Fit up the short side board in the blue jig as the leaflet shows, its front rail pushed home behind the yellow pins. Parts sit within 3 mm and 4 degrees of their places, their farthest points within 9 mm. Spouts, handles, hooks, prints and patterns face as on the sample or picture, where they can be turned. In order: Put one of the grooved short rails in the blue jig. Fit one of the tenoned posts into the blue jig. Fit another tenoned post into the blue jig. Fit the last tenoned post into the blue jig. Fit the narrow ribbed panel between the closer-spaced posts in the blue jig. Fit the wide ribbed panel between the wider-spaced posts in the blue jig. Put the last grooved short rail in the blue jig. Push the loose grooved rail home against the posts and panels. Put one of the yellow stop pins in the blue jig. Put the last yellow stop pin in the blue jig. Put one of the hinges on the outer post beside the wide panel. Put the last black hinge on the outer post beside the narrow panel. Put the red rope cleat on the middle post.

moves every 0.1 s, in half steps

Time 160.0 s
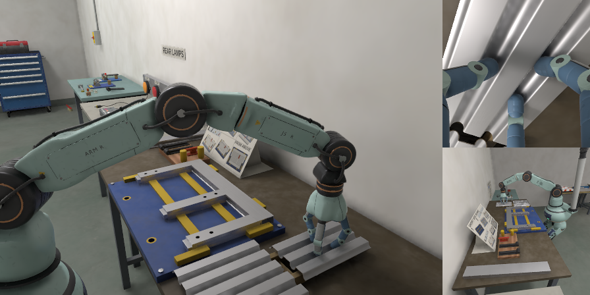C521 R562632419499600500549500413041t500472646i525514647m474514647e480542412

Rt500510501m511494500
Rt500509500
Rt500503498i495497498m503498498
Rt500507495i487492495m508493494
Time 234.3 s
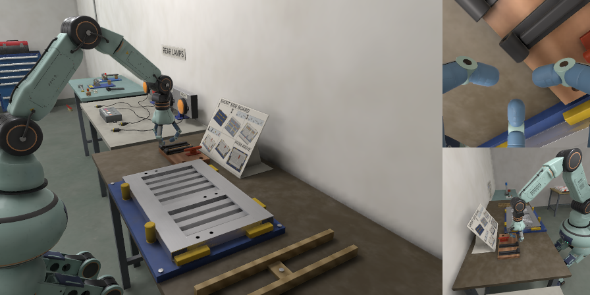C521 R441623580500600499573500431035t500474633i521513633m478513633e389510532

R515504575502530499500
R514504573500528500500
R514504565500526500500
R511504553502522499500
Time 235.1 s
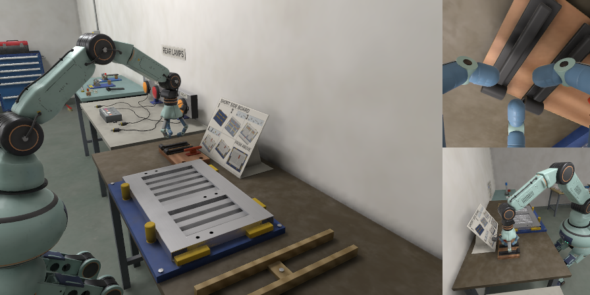C521 R445624602499600499549499413035t500474633i521513633m478513633e394523544

hold
hold
hold
R500518500
R500536500501500498500
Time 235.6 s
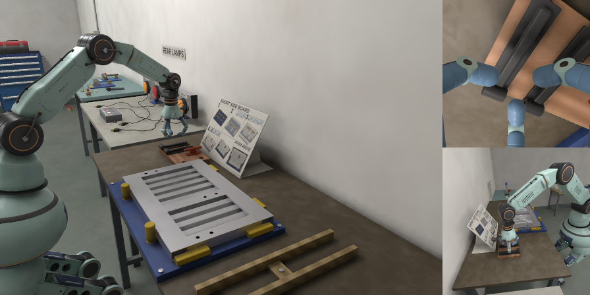C521 R445625602499600499549500413035t500474633i521513633m478513633e394523545

R500544500
R499544498
R500538500
R500532500
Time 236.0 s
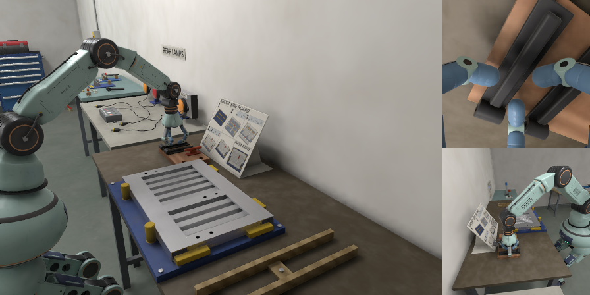C521 R445634602500600500549500413035t500474633i521513633m478513633e395527547

R500520500
hold
hold
Rt500505500i496497500m504498500
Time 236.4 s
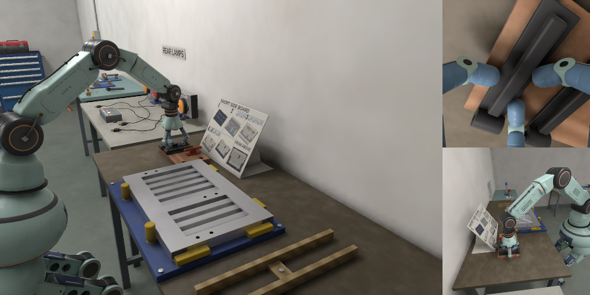C521 R445637602501600500549500413034t500474633i521513632m478512632e396528547

hold
Rt500500499
Rt500499499i501500500m504498500
Rm504497500
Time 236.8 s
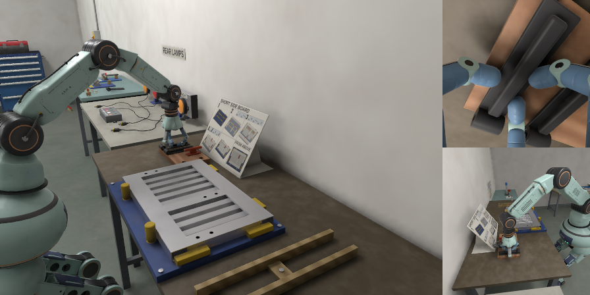C521 R445637602501600500549500413028t500475633i519511632m483510632e396528547

Ri499500500m499500500
Rt500504499i495497498m502498499
Rt500508496i491495495m505497496
Rt500509496i490494494m508495495
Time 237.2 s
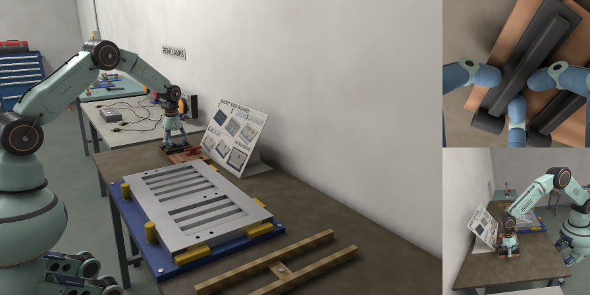C521 R445637602500600500549500413026t500476633i516510631m484510631e396528547

Rm508494495
Rt500510495i494493496
Ri496492497m505493496
Ri497492498m503493497
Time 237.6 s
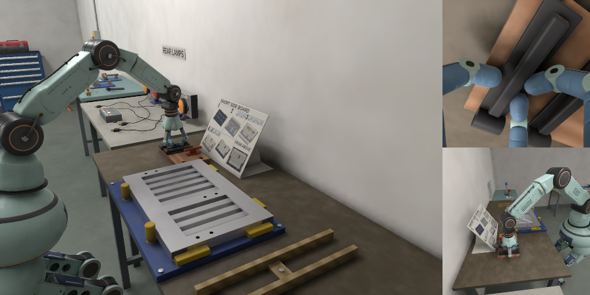C521 R445637602500600500549500413021t500476633i512510630m488510630e396528547

Rt500507496i497495498m503495498
Rt500503499i499498499m501498499
Rt500499500i501501500m499501500
Rt500497500i503502500m497502500
hold
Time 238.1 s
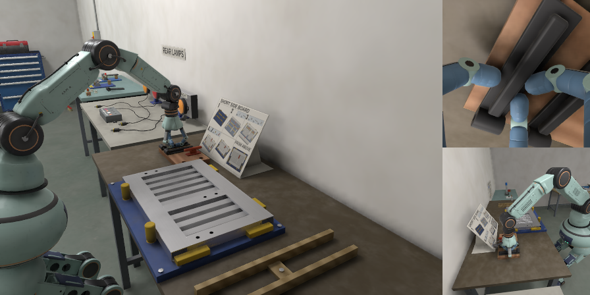C521 R445637602500600500549500413023t500475633i513511630m487511631e396528547

R502498499i503502500m497502500
R501496498t500508500i499496502m501496502
Ri500496502m501496502
Rt500505500i499496502
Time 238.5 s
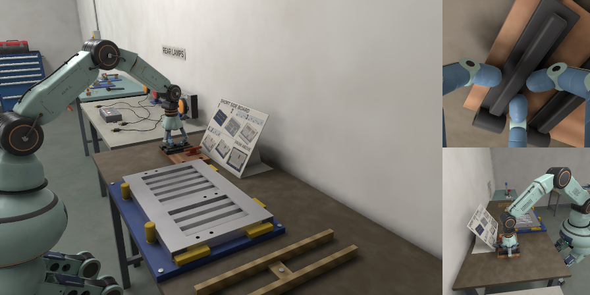C521 R445636602500600500549500413024t500477634i515510632m486511632e396528547

Rt500501498i502499500m503496500
Rt500501498m504495500
hold
Rm504495499
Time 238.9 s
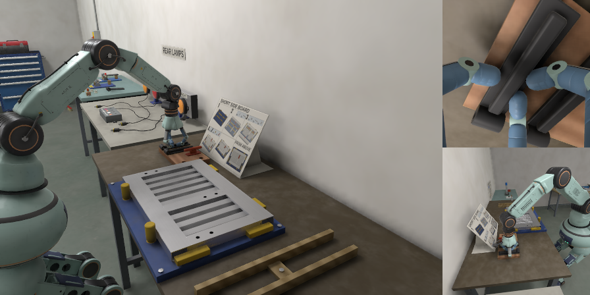C521 R446636602500600500549500413023t500475634i516510632m488509634e396528547

Rm505495499
Rt500503499i499499500m501498499
Rt500505498i495497497m504497496
Rt500508496i491495494m507496493
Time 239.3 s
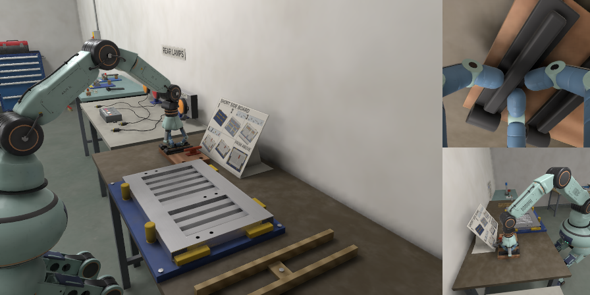C521 R445637602500600500549500413016t500479632i514508631m491506632e396528547

Rt500509495i490494493m509494492
Ri493496496
Rt500509496i496496498m506493495
Ri497496499
Rm505492496
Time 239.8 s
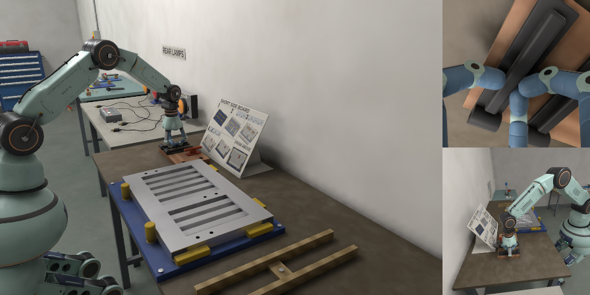C521 R445636602501600500549499413010t500481632i508507629m495506630e396528547

hold
R500498500
R500484500
R500468500
R500450500t500509494i497495497m504491494
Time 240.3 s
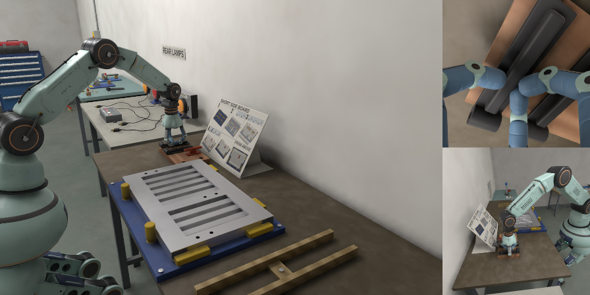C521 R446633602500600500549499413009t500481633i508507630m495506632e395526546

R499442496
R493440469t500508495i496496496m506493493
R488448435
R482466405
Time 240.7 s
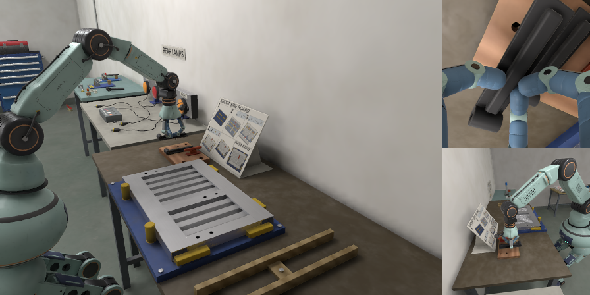C521 R444622595501600500549500413009t500481633i508507630m495506631e391517540

R477486388
R475498380
R475498382498498501500
R475498380
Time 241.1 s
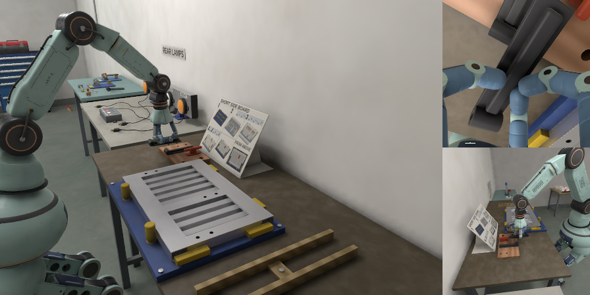C521 R439621573501600500549500413009t500481633i508507630m495506631e385504526

R475498382
R475500380
R474498378
R474498378
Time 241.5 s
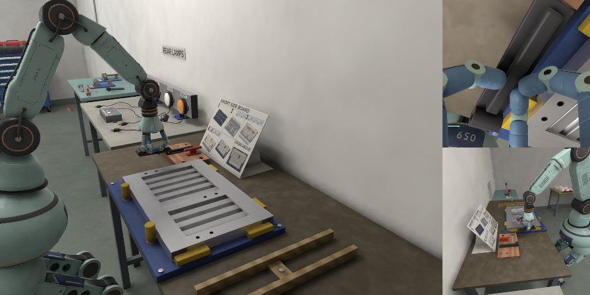C521 R433621544501600500550500413009t500481633i508507630m495506631e378496515

R476500384
R478502392498498501500
R481504404
R487510431
